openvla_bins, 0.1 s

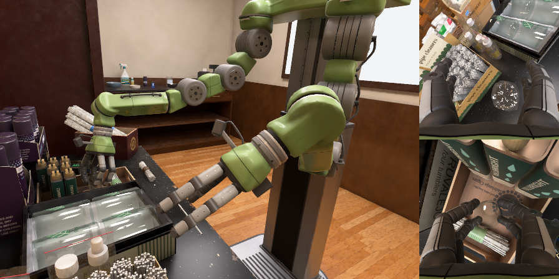R -374 138 790, -11 99 -7, -87 -6 50, 30, tips 19 -24 146, 18 22 145, -18 23 146, -18 -22 146. L -35 116 395, -79 61 7, 21 15 97, 126, tips 18 74 147, 18 -74 147, -18 -74 147, -18 74 147. Camera 441, 5 -95 -31

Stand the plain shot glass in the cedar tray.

128 128 128 128 128 128 87 128 126 129 128 130 129 128 129 129 128 127 129 128 128 128 128 128 128 255 128 128 128 128 128 128 128 128 128 128 128 128
